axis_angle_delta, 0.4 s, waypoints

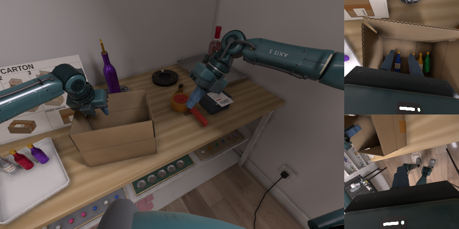R 492 -185 986, -6 57 -82, 8 -82 -57, 0. L 620 121 907, 37 -8 -93, -15 -99 3, 38. Base. Head -15 44. Camera 109 -21 1336, 70 -19 -69, -26 -97 0

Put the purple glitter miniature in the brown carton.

right position: 0.0 0.0 0.0
left position: -0.7 7.6 9.2; rotation: 0.05 -0.98 0.19 23.4
base: 0.0 0.0 0.0
